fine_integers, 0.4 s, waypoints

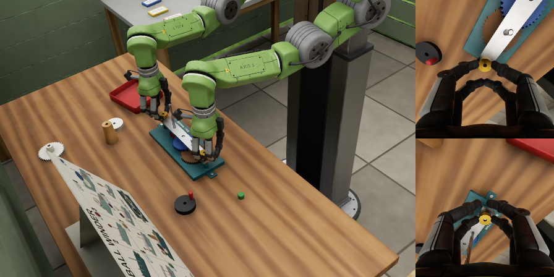R 483 -130 923, -1 0 -100, -85 -53 0, 8, tips 18 -13 145, 18 11 144, -18 18 147, -18 -18 146. L 465 128 922, 0 0 -100, -85 -53 0, 18, tips 18 17 146, 18 -17 146, -18 -7 142, -18 5 142. Base. Camera 907 908 1780, -37 -65 -67, -82 57 -10
48297,-13040,92256,-27483,15209,123,785,1833,-1312,14469,1842,1074,14402,-1842,1846,14660,-1842,-1845,14624,46466,12759,92239,27466,-15158,30,1850,1813,1735,14646,1842,-1715,14647,-1842,-651,14198,-1842,477,14190,0,0,0

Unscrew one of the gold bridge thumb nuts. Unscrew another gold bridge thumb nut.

49092,-11624,92298,-31406,400,59,28,1833,-276,14079,1842,-373,13708,-1842,-486,13656,-1842,472,13627,45699,11220,92268,31395,-380,6,385,1839,91,13957,1842,628,13591,-1842,363,13703,-1842,-542,13648,11,-2,-1
